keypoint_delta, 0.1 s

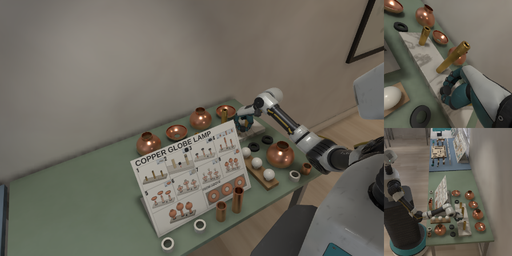R 211 764 911, -1 100 -2, -84 0 55, 20, tips 14 28 124, 24 63 125, 6 63 125, -10 43 56, -22 42 51. Base. Camera 857, -3 64 77, 100 5 0

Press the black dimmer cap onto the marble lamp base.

R492514521489501511515501495t502522493i498488496m500489495r500500500l501499500 B500500500
